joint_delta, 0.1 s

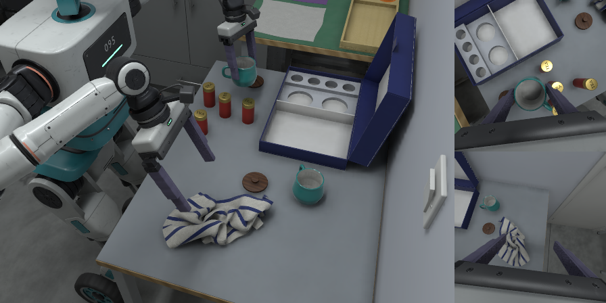R joints 118 61 -93 119 -89 89 58, 470 -259 273, 42 0 -91, 0 -100 0, 128. L joints 102 80 -97 126 -90 82 25, 398 321 139, 20 -8 -98, -35 -94 1, 83. Torso joints 315. Base. Camera 717 -773 945, -23 65 -72, 95 32 -1

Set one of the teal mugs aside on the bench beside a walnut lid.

R500500500500500500500500 L448520474494448445474490 B500500500
